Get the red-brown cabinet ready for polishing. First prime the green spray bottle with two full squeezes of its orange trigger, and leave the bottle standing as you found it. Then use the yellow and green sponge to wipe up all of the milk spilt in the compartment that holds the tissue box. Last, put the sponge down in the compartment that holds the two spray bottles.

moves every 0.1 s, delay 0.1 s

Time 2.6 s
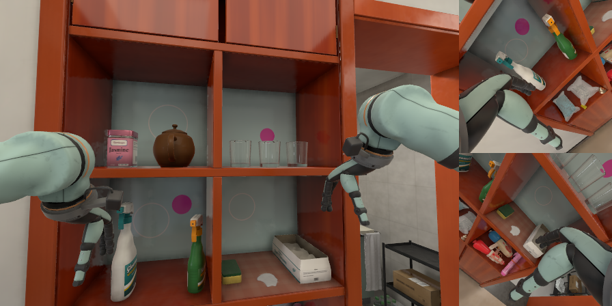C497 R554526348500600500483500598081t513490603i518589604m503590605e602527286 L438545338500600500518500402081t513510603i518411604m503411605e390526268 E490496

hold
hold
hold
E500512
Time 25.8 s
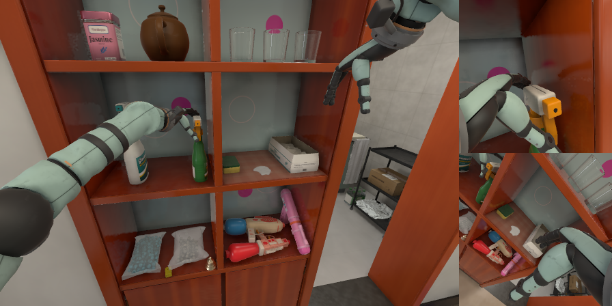C523 R554516346500600500483500598081t513490603i518589604m503590605e602516284 L472544403566565539514541410081t512527592i518398596m504399598e424546298 E490522

Li500501501
hold
hold
hold
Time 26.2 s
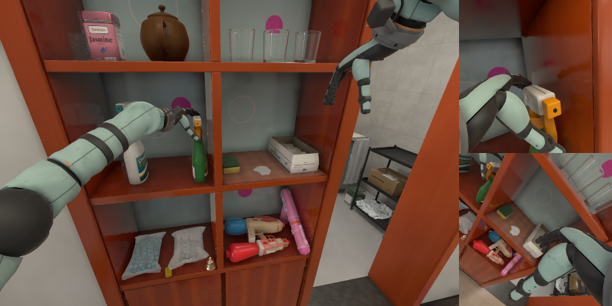C523 R554516346500600500483500598081t513490603i518589604m503590605e602516284 L472543403566564539514541410081t513522597i518399597m504399598e424546298 E490522

hold
Rt500499500i500502500
Rt500494498i500507497m500504498
Rt498487493i500514492m500511494
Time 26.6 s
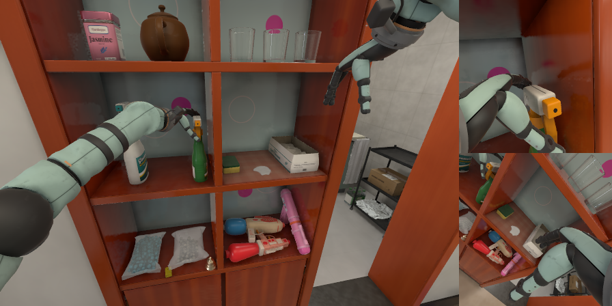C523 R554516346500600500483500598081t513489603i518589604m503590605e602516284 L472543403566564539514541410081t513522596i518399598m504399598e424546298 E490522

Rt499483489i500518487m500515490
Rt500485489i500515489m500516489
Rt501491491i500511490m500512491
Ri500504495
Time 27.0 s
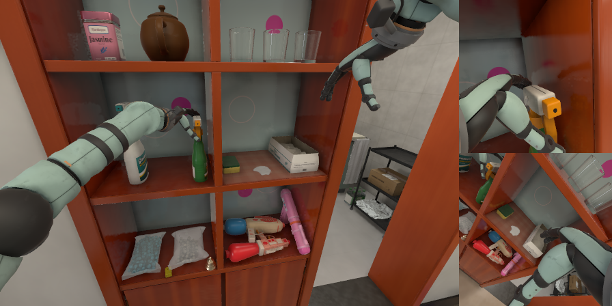C523 R554516346500600500483500598081t511473594i518606594m503604596e602516284 L472543403566564539514541410081t513522596i518399598m504399598e424546298 E490522

Ri500501498
hold
R497501500501498499500t500505505i500494505m500493505 L494497496
R493505505504495498500t500510509i500488509m500487509 L486494494
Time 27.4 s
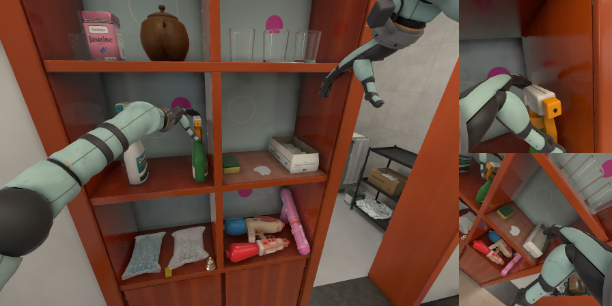C523 R554516346500600500483500598081t512469589i518610590m503611591e602516284 L472543403566564539514541410081t513522596i518399598m504399598e424546298 E490522

R489510510506492497500t500511509i500489509m500487509 L480492488
R485514514508489496500i500489508m500488508 L480490479e465495490
R483516516509487496500t500505503i500488507m500488506 L482489470e458493484
R483518517510486496500t500503502i500486506m500488504 L486490461
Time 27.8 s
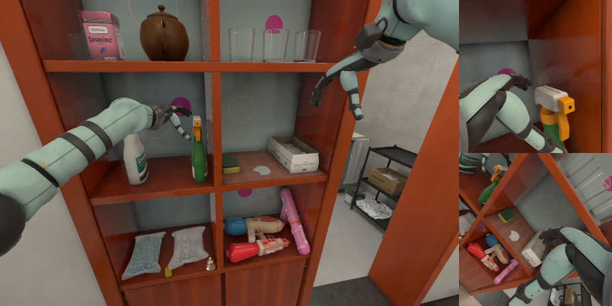C523 R550521352504600508471493595081t512479598i518598599m503597601e603520287 L465541399565564540514541410081t513522596i518399598m504399598e413546295 E490522

R483519517510486495500t500505502i500493503m500495502 L483491457
R484518517510487495500t500506503i500497501m500497501 L473491458
R484519518510487496500t500508504i500498501m500497501 L464492461
R483519518510486496500t500504502m500497500 L460493463
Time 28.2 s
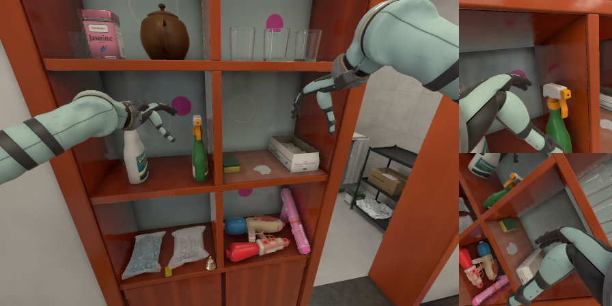C523 R543529361508597524451483585081t512485601i518587605m503588605e603525291 L457536382565564540514541410081t513522596i518399598m504399598e394543284 E490522

R483519518510486495500t500505502 L459493465
R484519519510486495500t500505502 L461493466
R484519519510486496500t500505501i500498500m500499500 L467494471
R485519518510486496500t500511502i500493501m500496500 L476495478
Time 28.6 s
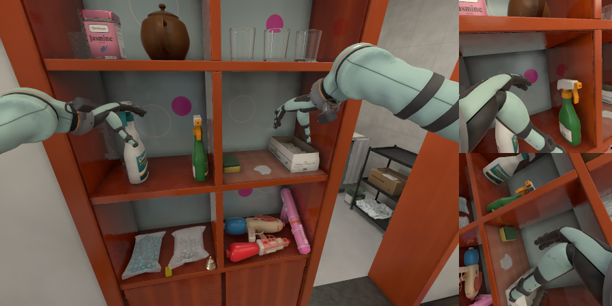C523 R536538370508591540432476569081t512492604i518585606m503585605e602532296 L439534367566564540514541410081t513522596i518399598m504399598e378543269 E490522

R486520518510486495500t500501500i500501500m500500501 L486496486
R486519519510486495500i500503499m500501500 L495497494
R486519519510486496500t500496499i500503499
R485520519510486496500
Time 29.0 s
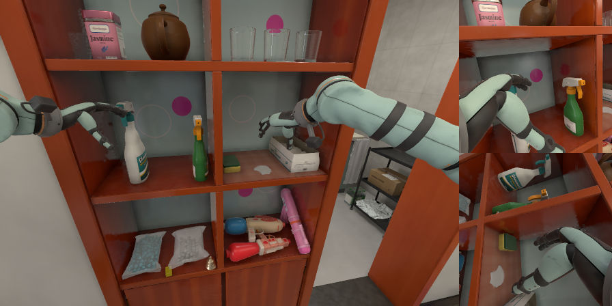C523 R529547380504584555417472549075t512496605i518584606m503584606e600540302 L432533361566564539514541410081t513522596i518399598m504399598e374543263 E490522

R485519519510487495500e489515512
R485519519510487495500
R484518518510486495500
R485519518510486495500
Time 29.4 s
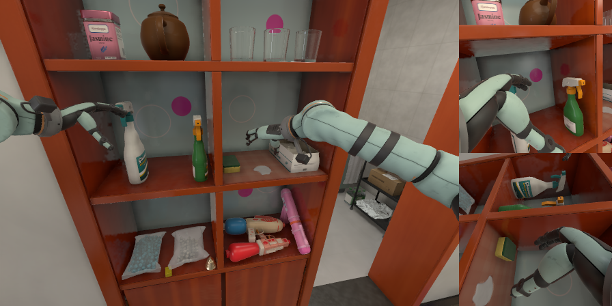C523 R522556389497575567407473526077t512494604i518584605m503584605e595548306 L432533361566564539514541410081t513522596i518399598m504399598e374543262 E490522

R485520519510486495500
R485519519511486496500
R485519519511487496500
R486518518510487495500
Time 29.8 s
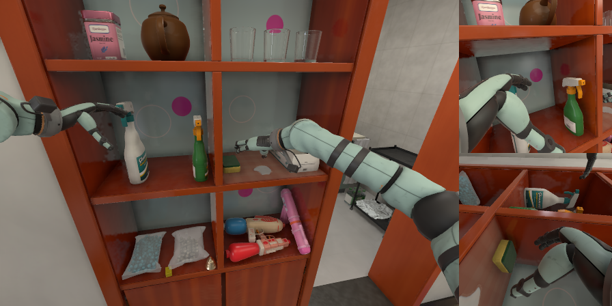C523 R515565399486565575402478501078t512494604i518584605m503584605e588558312 L432533361566564539514541410081t513522596i518399598m504399598e374543263 E490522

R488515514508489495500
R491510510506492497500
R495505505504495498500
R499501501
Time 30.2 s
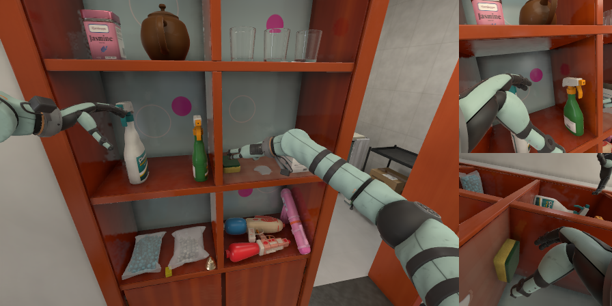C523 R509572406477557579403485483078t512494604i518584605m503584605e577566316 L432533361566564539514541410081t513522596i518399598m504399598e374543262 E490522

hold
hold
hold
hold
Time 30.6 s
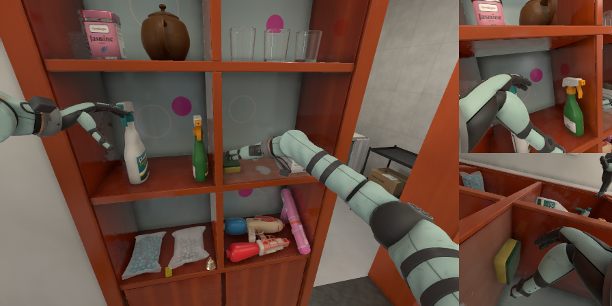C523 R509573407476556580403486481078t512494604i518584605m503584605e576566317 L432533361566564539514541410081t513522596i518399598m504399598e374543262 E490522

hold
R501497497 L502499500
hold
hold
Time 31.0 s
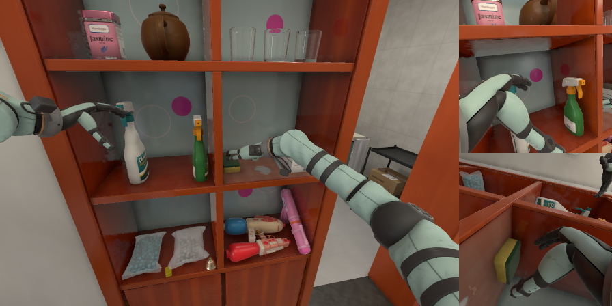C523 R509573407476556580403486481078t512494604i518584605m503584605e577566316 L432533361566564539514541410081t513522596i518399598m504399598e374543263 E490522

hold
R496502504
R491506510500501500500
R488508513
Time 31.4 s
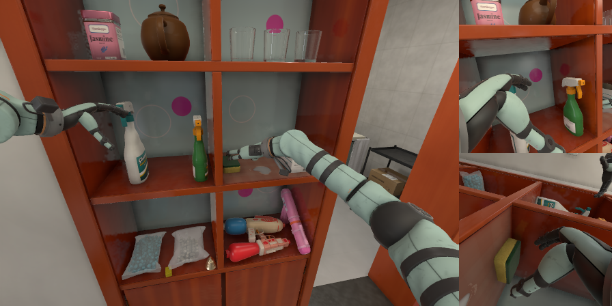C523 R508573408476556580403486481078t512494604i518584605m503584605e575566317 L432533362566564539514541410081t513522596i518399598m504399598e374543263 E490522

R488508513501501500500
R490510511
R492511509500501500500
R495511506
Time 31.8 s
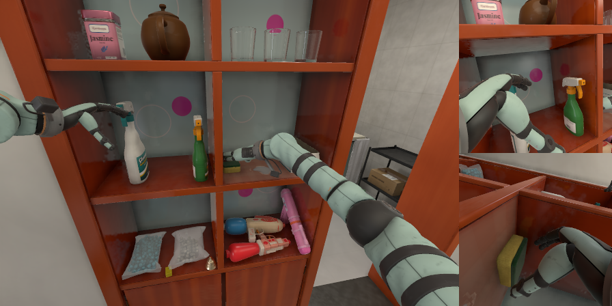C523 R503578414477555580403486482078t512494604i518584605m503584605e565567319 L432533362566564539514541410081t513522596i518399598m504399598e374543263 E490522

R497511503
R498512502 L501498499
R498511502m500503500
R498507500
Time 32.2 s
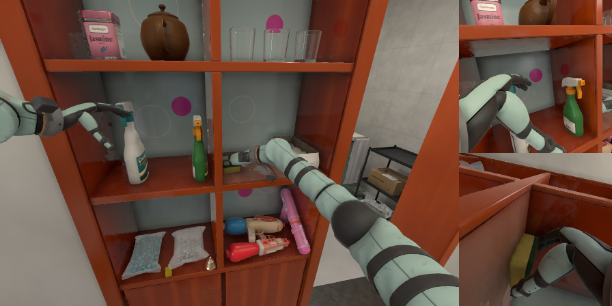C523 R501583417477556580403485482077t512494604i517585605m503583605e558568320 L432533362566564539514541410081t513522596i518399598m504399598e374543263 E490522

R499502499m501503500
R499500499i501498501m502504499 L500499499
hold
Rt500504500i501494501m501500499
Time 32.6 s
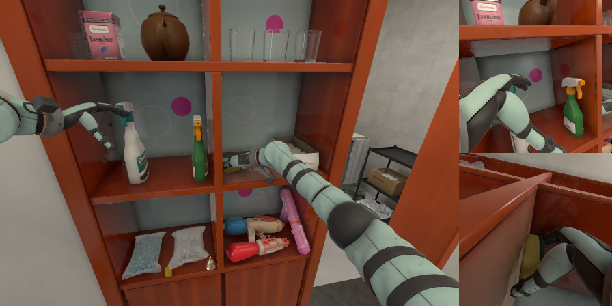C523 R501585418477555580403485482078t512494604i517586605m503583606e557569320 L432533362566564539514541410081t513522596i518399598m504399598e374543263 E490522

R500500499501501498500t500506500m501496499
R502500499501501497500i500494500m500495500
R503501499501500496500t500505500i500495500m500494500
R504501499501500496500t500506500i501494500m500494500
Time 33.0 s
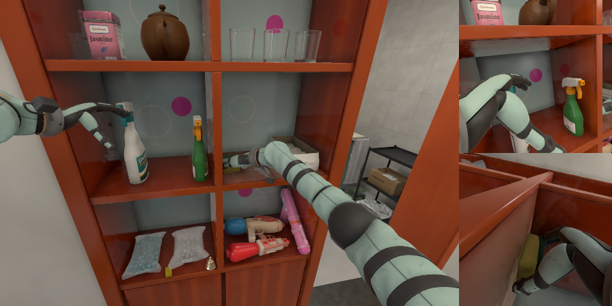C523 R501585418478555580402486483069t513500604i517583605m503580605e557569320 L432533362566564539514541410081t513522596i518399598m504399598e374543263 E490522

R505501499500500496500t500506500i501493500
R505500499500500496500t500506500i501493500m501495500
R505500499t500505500i501493500m501495500
Rt500505500i501492501m500495500 L502498499
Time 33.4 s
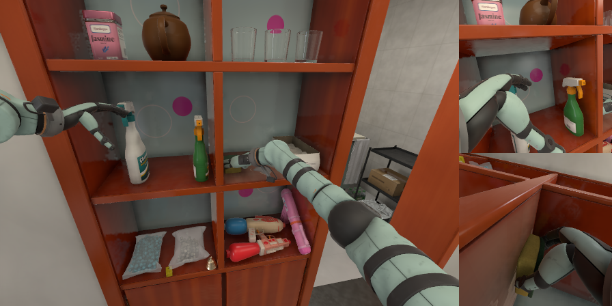C523 R502586418480556581402492482058t513506604i517578604m503575605e557568320 L432533362566564539514541410081t513522596i518399598m504399598e375543263 E490522

Rt500505500i501497501m500495500
Ri501498501m500495500
Rt500504500m500495500
Rt500504500i501498500m500495500
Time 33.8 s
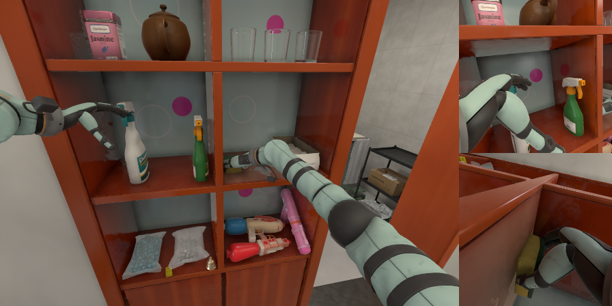C523 R502586418481556581402492482053t513509604i517577605m503572605e557568320 L432533362566564539514541410081t513522596i518399598m504399598e375543263 E490522

R503501499499500499500t500504500i501498500
Rt500504500m501495500
R503501499498501499500
Rt500504500i501498501m501495500
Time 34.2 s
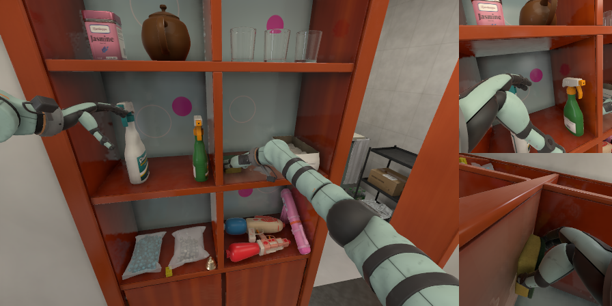C523 R502586418481557580402492482051t513511605i517578605m503570605e557567320 L432533362566564539514541410081t513522596i518399598m504399598e375543263 E490522

R504501498499500499500m500499500 L502499500
R512501495t500502500i501495501m500498500
R520501490499500499500t500507499i501491500m500497499
R526501486t501511499i501488501m501494499
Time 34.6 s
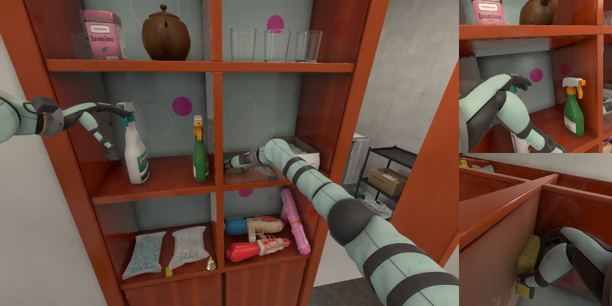C523 R504586417481558579402492483051t513511605i517579605m503571606e559568320 L432533362566564539514541410081t513522596i518399598m504399598e375543263 E490522

R529501485499500499500e534505493
R529501486t501510498i501491500m501494499
R527501488499499499500i501491499m501494499
R527502500t501508498m501494499
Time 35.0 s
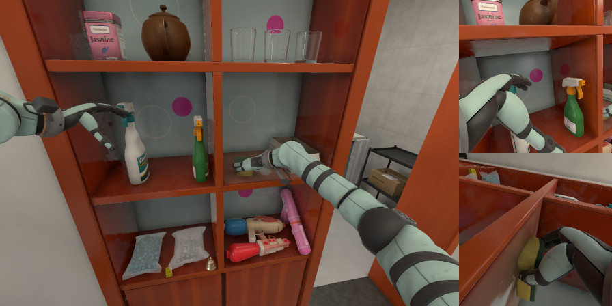C523 R514587412482559579402493483042t513516604i517574606m503569605e573571317 L432534362566564539514541410081t513522596i518399598m504399598e374543263 E490522

R529501513t500508499i501491500m501493500
R533501514t500508499 L501499500
R536502508t500508499
R537502499t500508499i500491500m500494499
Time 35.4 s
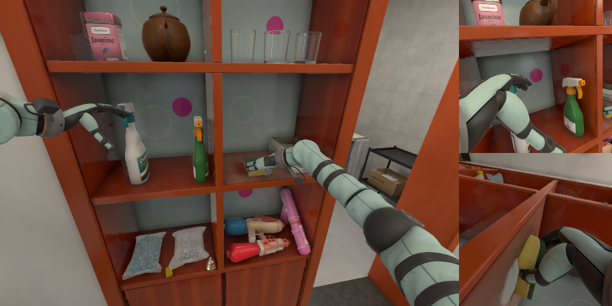C523 R526587415481560578402493482038t513519604i517571605m503567605e574570317 L432534362566564539514541410081t513522596i518399598m504399598e375544264 E490522

R535502490t500508499
R516501483m500493499
R491501479t500508498e520505491
R475501482t501509498i501492499e509501496
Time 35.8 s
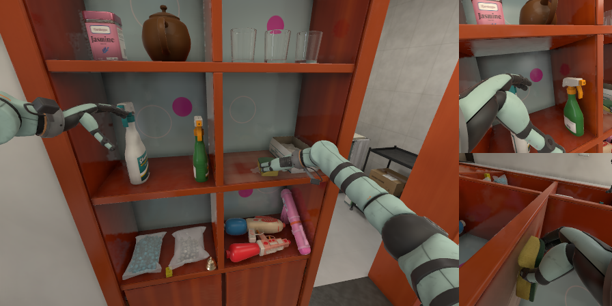C523 R536587412482560578402493482035t513519604i516569605m503565605e583572313 L432534362566564539514541410081t513522596i518399598m504399598e374543263 E490522

R467501488t501510498i501493499m501494499
R464500497t502511498
R466500506i500495500
R487500514
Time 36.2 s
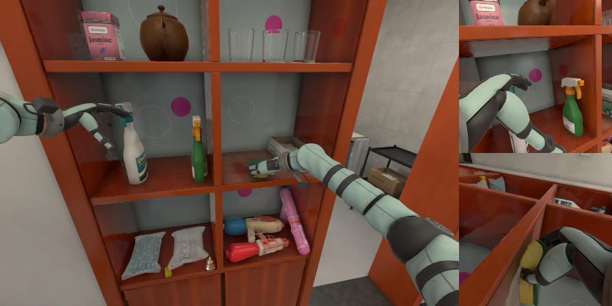C523 R523587408482560578402493483033t511518604i517565605m503563605e582572314 L432533362566565539514541410081t513522596i518399598m504399598e373543263 E490522

R511500518t502512498m500495499
R527500515i500495499
R535501509
R537501501500501500500
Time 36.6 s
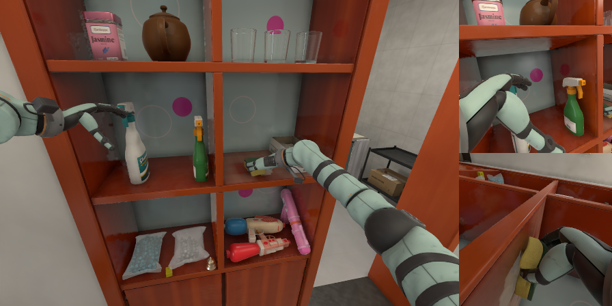C523 R526587415481560578402493482031t513520604i517566605m503562605e575570317 L432534362566564539514541410081t513522596i518399598m504399598e375543264 E490522

R535502493
R517501485
R494501479
R478501481m501494499e511503495
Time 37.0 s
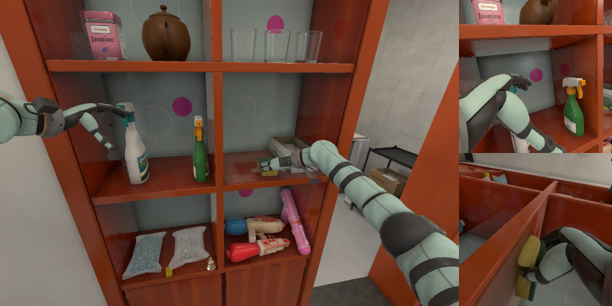C523 R536587412482560578402492483031t513521604i516567605m503562605e582572314 L432534362566564539514541410081t513522596i518399598m504399598e374543263 E490522

R468501486
R464500495i501494500
R465499504t502511498
R484500513
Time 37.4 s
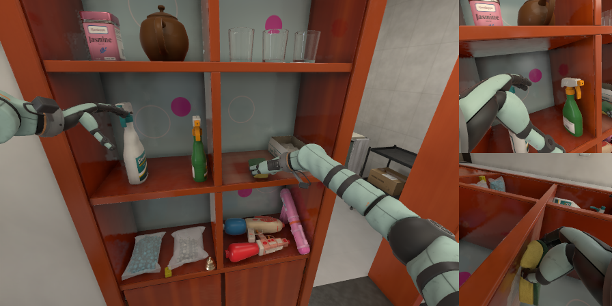C523 R524587408482560578402493483030t511520604i517563605m504561605e582572314 L432533362566565539514541410081t513522596i518399598m504399598e373543263 E490522

R508500519i500495499m500494499
R524501516t502512497
R534501510
R538501502
